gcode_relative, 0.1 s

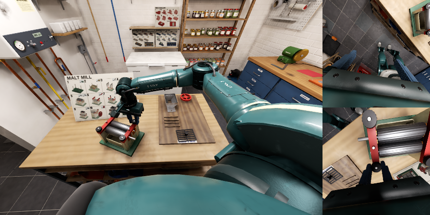R 485 -115 136, 0 0 -100, 73 68 0, 26. L 298 272 368, 0 0 -100, 0 -100 0, 110. Base. Head -32 43. Camera 100 -44 574, 62 -39 -68, -53 -85 0

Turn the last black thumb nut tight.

T1 G91 G1 X0.0 Y0.0 Z0.0 A-0.2 B0.1 C-11.8 S0.0
